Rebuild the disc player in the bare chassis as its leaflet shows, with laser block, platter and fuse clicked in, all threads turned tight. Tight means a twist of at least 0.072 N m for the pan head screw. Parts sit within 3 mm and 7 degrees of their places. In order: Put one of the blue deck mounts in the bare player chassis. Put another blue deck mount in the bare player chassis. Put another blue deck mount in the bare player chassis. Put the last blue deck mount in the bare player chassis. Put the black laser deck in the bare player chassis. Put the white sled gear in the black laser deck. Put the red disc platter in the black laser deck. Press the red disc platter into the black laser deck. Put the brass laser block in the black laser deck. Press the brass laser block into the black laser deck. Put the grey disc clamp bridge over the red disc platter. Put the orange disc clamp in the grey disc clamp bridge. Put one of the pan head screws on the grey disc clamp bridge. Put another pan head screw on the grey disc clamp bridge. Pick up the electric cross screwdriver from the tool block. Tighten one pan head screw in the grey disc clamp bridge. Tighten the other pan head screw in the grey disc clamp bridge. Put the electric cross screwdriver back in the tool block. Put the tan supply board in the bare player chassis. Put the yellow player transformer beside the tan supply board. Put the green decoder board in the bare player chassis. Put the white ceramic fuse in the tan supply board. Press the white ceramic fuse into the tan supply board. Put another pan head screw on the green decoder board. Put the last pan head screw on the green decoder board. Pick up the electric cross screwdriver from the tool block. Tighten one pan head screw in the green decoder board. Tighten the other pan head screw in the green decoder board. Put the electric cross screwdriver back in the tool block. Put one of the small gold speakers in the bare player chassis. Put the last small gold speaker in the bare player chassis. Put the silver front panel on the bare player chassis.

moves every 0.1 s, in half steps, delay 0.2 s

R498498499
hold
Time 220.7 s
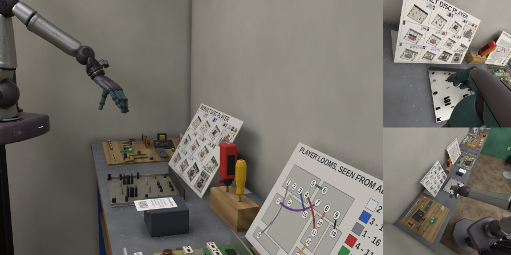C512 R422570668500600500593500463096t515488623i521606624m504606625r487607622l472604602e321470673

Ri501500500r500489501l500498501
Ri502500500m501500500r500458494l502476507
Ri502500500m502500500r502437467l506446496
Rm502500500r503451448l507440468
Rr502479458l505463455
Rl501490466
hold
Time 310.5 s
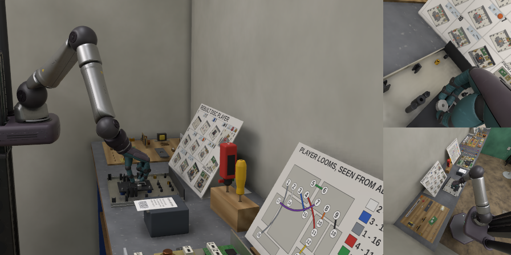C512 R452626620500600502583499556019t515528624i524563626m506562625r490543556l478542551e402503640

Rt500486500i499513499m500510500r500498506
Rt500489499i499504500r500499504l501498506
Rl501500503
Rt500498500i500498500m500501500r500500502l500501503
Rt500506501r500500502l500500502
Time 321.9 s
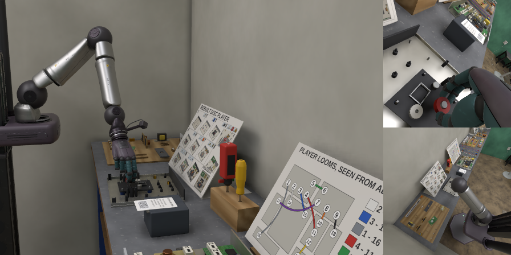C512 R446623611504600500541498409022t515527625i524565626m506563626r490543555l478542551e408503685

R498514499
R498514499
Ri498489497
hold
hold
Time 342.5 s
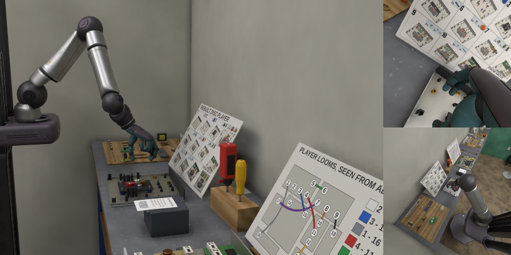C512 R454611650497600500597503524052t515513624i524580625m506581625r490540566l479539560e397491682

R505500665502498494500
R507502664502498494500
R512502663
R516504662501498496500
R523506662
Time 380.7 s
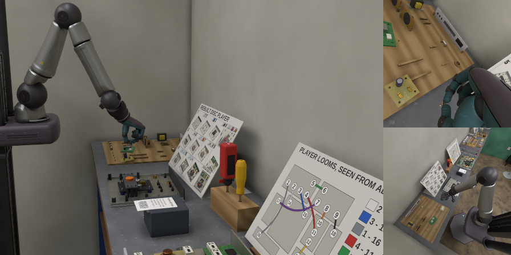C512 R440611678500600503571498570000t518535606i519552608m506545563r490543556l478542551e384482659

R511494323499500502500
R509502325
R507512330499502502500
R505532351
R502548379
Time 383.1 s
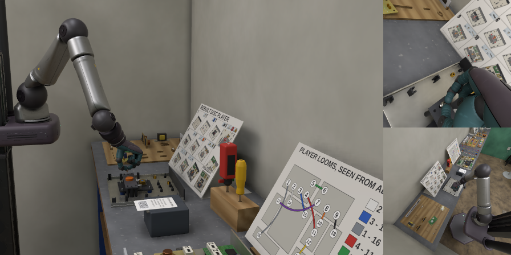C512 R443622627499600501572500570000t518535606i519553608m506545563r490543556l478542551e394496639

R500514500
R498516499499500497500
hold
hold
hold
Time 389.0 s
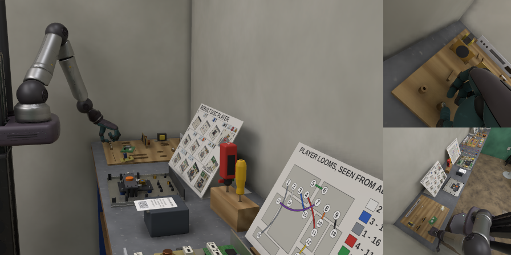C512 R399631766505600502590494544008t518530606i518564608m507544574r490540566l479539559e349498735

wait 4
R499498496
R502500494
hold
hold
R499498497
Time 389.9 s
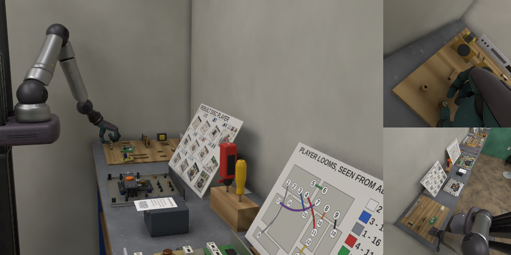C512 R399632766505600502590494544008t518530606i518564608m507544574r490540566l479539559e350499735

hold
hold
Rt500505500i501495500
hold
Ri501495500
Rt500498500i500495500
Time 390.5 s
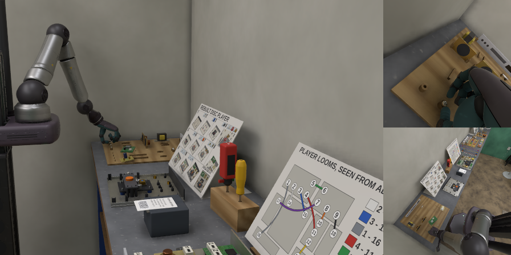C512 R399632766505600502590495544004t518533606i518560608m507544574r490540566l479539559e350499735

Rt500497500i500495500
Ri500495500
Rt500500499i500499499
Rt501504499i501497498m500500499r500500499l500500499
Rt501506498i501495496m500500497r500500497l501500497
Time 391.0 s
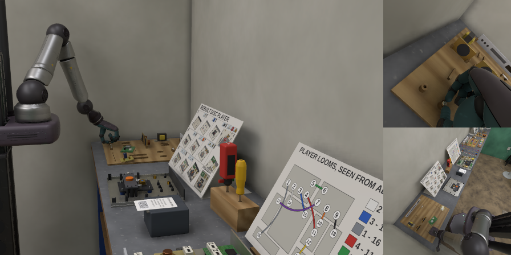C512 R400632766505600502590494544003t517532606i519555608m507544574r490540566l479539559e350499735

Rt500506498i501494496
Rt500505498i501493496m500500497r500500497l501501497
Rm500500497r500500497
Rm500500497r500500497l500500498
Rm500500497r500500497l500500498
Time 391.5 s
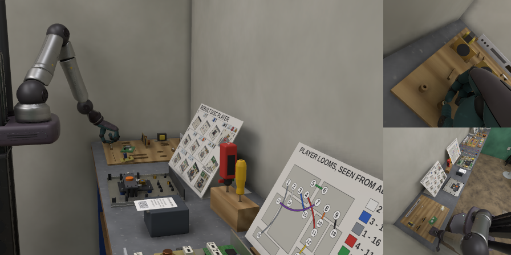C512 R400632766505600502590495544000t518535605i519555608m507544570r490540562l479540556e350499735

Rm500500497r500500497l500500498
hold
Rm500500497r500501498l500501498
hold
hold
Rt500502499i501496498
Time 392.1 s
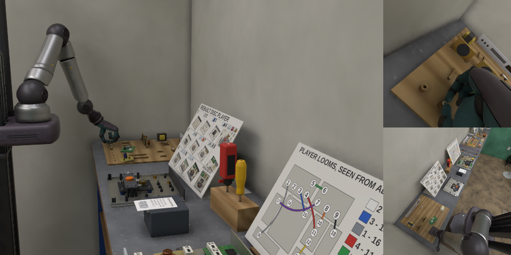C512 R400632766505600502590495544000t518535605i519555608m507544565r491540558l479541552e350499735

Rt500499500i500499500m500500501r500499501l500499501
Rt500498500i500502500
Rt500495502i499505500
Rt500496500
Rt500499500i499505500m500500504r500500502l500500502
Rt500501500m500500506l500500503
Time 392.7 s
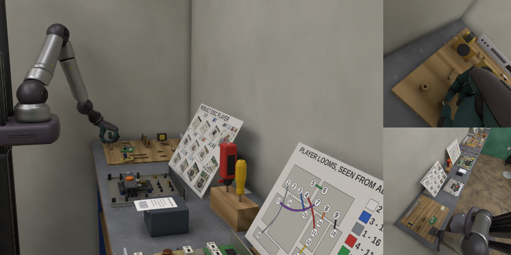C512 R399632766505600502590495544004t518532606i518558609m507544565r491540558l478540553e350499735

Ri500502499m499500506r499501504
Ri500500499m499500505r499500504
Rm500500502r500500502l500500502
Rm500500502r500500502
Rr500500502
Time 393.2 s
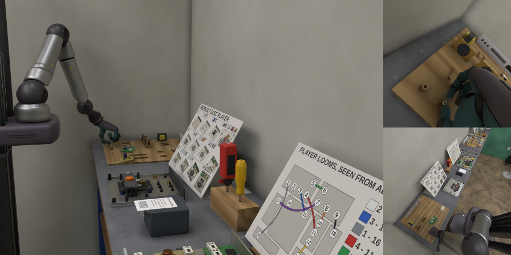C512 R399632766505600502590495544006t517532606i518562608m506544572r490540563l478540556e350499735

Rr500500502l501500502
R497500501m500500501r500500502
hold
Rl500499501
R498498499
hold
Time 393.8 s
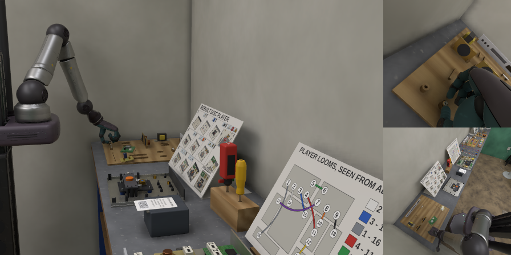C512 R399632766505600502590495544006t517532606i518562608m506543574r490540566l478539559e349499735

hold
Rt500505500i501495500
hold
Rt500501500i500495500
Rt500498499i500495500
Ri500495500
Ri501495500
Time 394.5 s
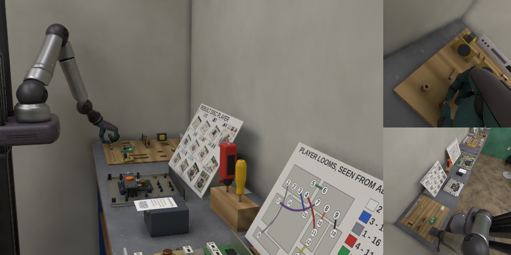C512 R399632767505600502590494544001t517534607i518557608m506543574r490540566l478539559e349499735

Rt500503499i500498498
Rt501506498i501497497m500500498r500501498l501501498
Ri501497498m500500497r500500497
Rt501503499m500500497r500500497l501500497
Rm500500497r500500497l500500498
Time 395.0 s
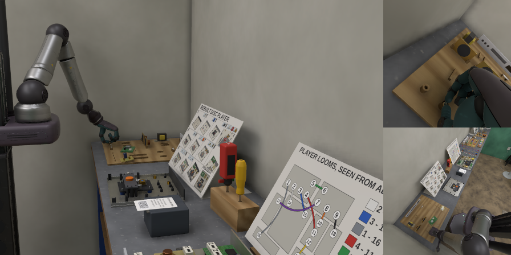C512 R399632766505600502590495544000t518535605i519554607m506543572r490540564l479540558e349499735

Rt500502499m500500497r500500497l500500498
Rm500500497r500501498l500501498
hold
hold
R501492498
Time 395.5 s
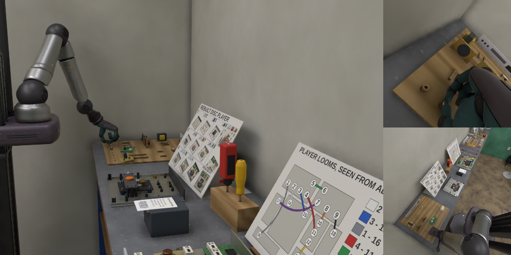C512 R399632766505600502590494544000t518535606i520554608m506544568r490541561l479540554e349499735

R501484498
R501476498r500501499
R499470497t500503499i500496498m500501498r500501498l500500499
R501460496i500497499m500501499
R509452492t500502499
R533438475
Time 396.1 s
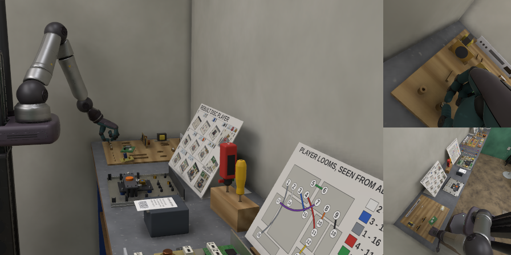C512 R399628767505600502590494544000t518535606i519553608m506544566r490541559l479541554e346496733

R563430453
R592434426
R608446404
R613464387
R610476375
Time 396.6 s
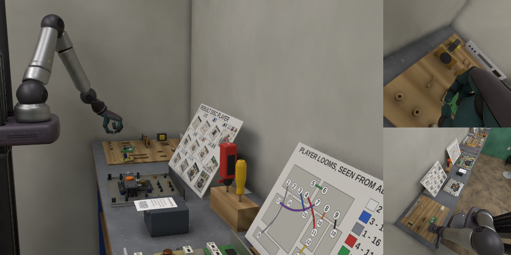C512 R409616759505600502590494544000t517535606i519553608m506544566r490542559l478540553e354486720

R603484367500502500500
R596490360500504500500
R586496353500508500500t500503499
R577500348502512501500
R567502345502516501500
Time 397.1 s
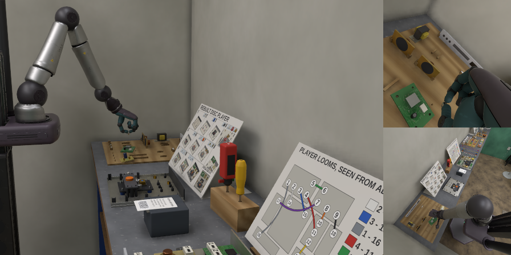C512 R433612731505600502591495542000t517535606i519553608m506544566r490542559l478540553e375482698

R558504340502520501500
R549506337500522500500
R541506337499522502500
R533506334499522502500
R527506334501524503500
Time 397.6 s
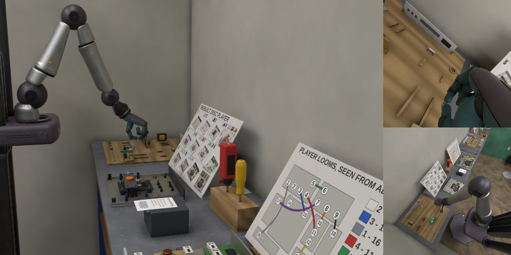C512 R444613702505600502595495532000t517535606i519553608m506544566r490542559l478540553e384482677

R519506332502526501500
R512506334502528501500
R506506334499528502500
R501506335499530502500
R499504334499530502500
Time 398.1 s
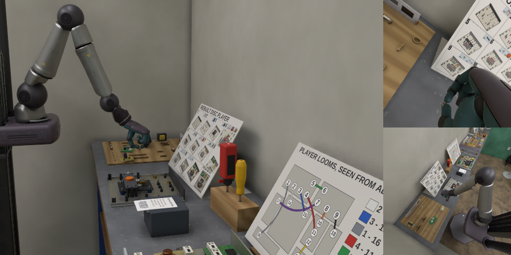C512 R449614669504600502599496515000t517535606i519553608m506544566r490542559l478540553e385484656

R497502336502530501500
R494500337502532501500
R493500336502534501500
R493498336501536503500
R494498337501536503500
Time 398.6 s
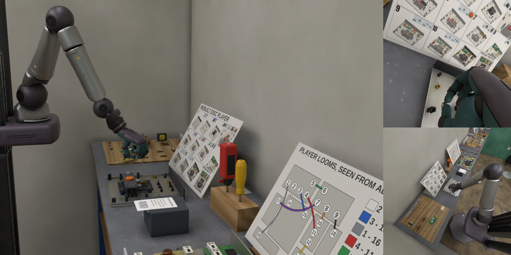C512 R449615636503600502600497494000t517535606i519553608m506544566r490542559l478540553e379487637

R500500341501538503500
R505502349502540501500
R513510372502538501500
R515516398500534500500i501496498
R514526435500522500500
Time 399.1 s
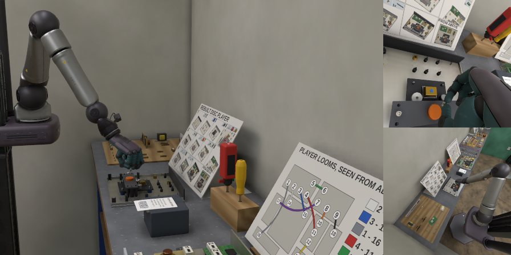C512 R449616604502600503595499468000t517535606i519553608m506544566r490542559l478540553e373493622

R509532465
R504528487t501504498m500500499r499501499l500501499
R499514496498502499500i500496497m500500498r499501498
Rt501505498i501495497l500501499
R497500501i501495497m500500498l500500499
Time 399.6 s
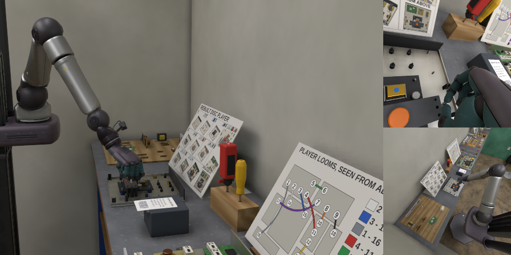C512 R451621593502600504590500456000t517535606i520553608m506544566r490542558l478541553e379497620

Rt500504498i500496498m500500499
Rm500500501r500500501l501499501
R499500504503500499500m500500502
R498502506505500497500r500499502
R496504507506500495500
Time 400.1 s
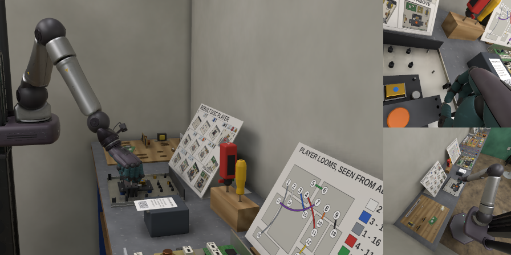C512 R451622593502600503590499456000t517535606i519553609m506544565r490542558l479541553e379497621

R496506505
R497506503
hold
hold
hold
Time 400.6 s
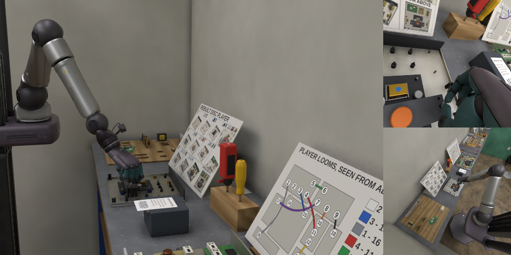C512 R451623593504600506590499456000t517535606i519553609m506544566r490541559l479541553e378498619

hold
hold
R497498503
hold
R498498506
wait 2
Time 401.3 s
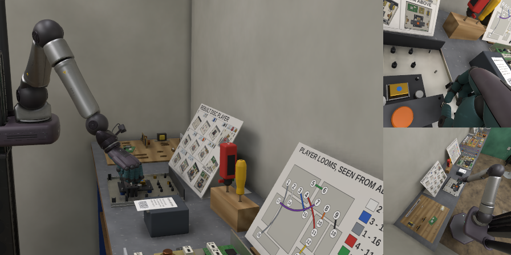C512 R451623594504600506590499456000t517535606i519553609m506544566r490541559l479541553e378498619

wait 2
R496500499501500496500
R497500497502500494500
R497500497502500492500
R497498497502500492500e496502492
Re499502497
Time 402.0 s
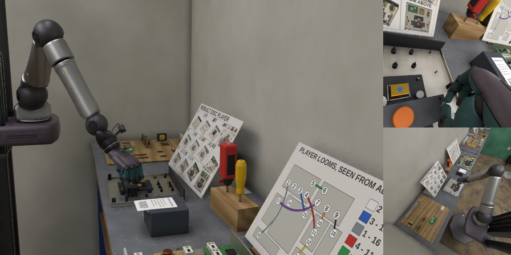C512 R451623594506600507590498456000t517535606i519553609m506544566r490541559l479541553e377499618

hold
hold
hold
hold
R499498502498500499500
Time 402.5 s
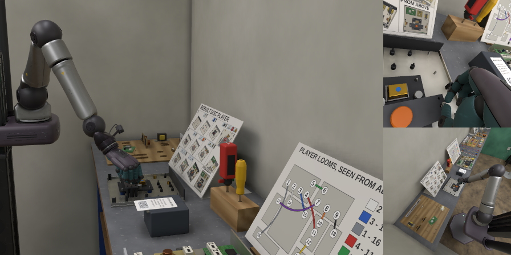C512 R451623593509599508590496456000t517535606i519553609m506544566r490541559l479541553e377499617

R501498503496500499500
hold
hold
hold
hold
R496498501
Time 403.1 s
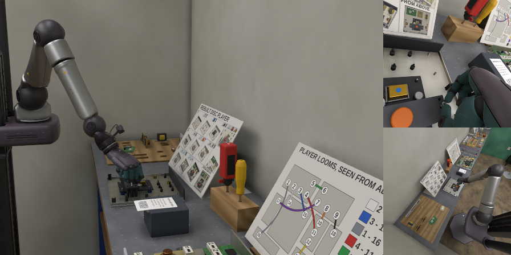C512 R451623593509599506590494456000t517535606i519553609m506544566r490541559l479541553e379498619

R496500501
hold
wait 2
R497506501
R497510501
R499510502
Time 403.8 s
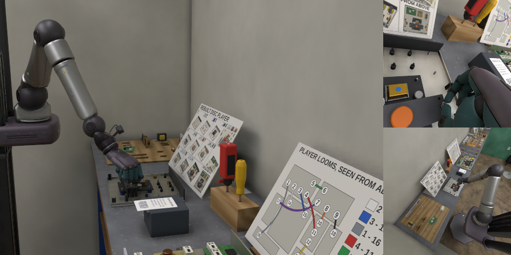C512 R451623593509599506590494456000t517535606i519553609m506544566r490541559l479541553e379498619

R499506502
Ri501496498m500500501l500500501
hold
Rt500505498i501495497m500500499r500501499l500500499
Rt501506498i501494497m500500498r500501498l500501498
Rt500503499i500497499m500500499r500500499l500500499
Rt501500500i501500500m500500501r500499501l500500501
Rt500498500i500502500
Rt500495500i500505500
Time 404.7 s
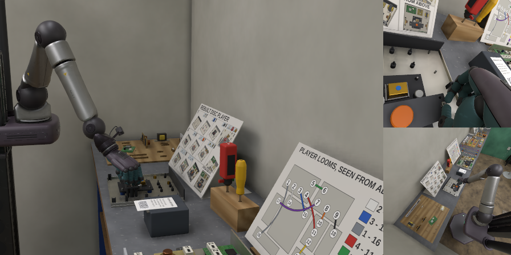C512 R451625593509599506590494456000t517535606i519553608m507544565r490541558l478541553e380499619

Rt500492501i499511500m500500503r500500502l500500502
Rt500495500i498510500m500499505r500500503l501498503
Rt501500500i499505500m500500505r500500503l501499503
Rt500502500m500500505r500500503l501499503
hold
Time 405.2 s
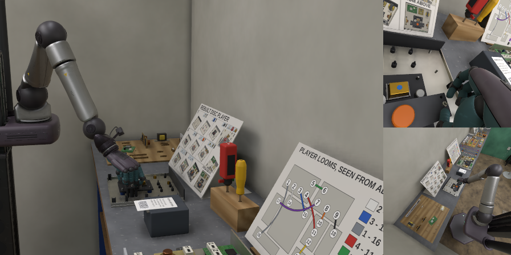C512 R451625594509599506590495456010t518529606i518564608m507544571r490541562l478539557e381499619

Rr500500502l500500502
R498486499r500500502
R497466501
R499434504r500499501
R498400508m500500501
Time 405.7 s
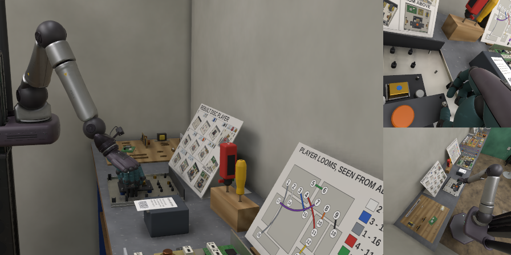C512 R451623593509599506590494456009t517530607i518564608m507544574r490541565l478539559e379498619

R502384534
R505390577
R511420619
R515454641
R514480630
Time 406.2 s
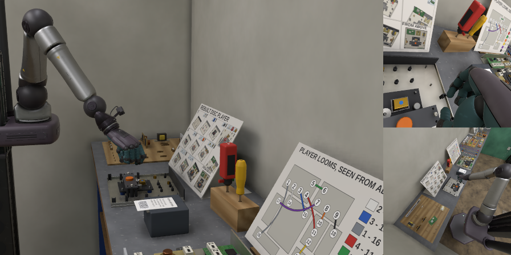C512 R452604603509599506590494456009t517530607i518564608m507544574r490540566l478539559e369486629

R510492604
R504496568
R501496536
hold
hold
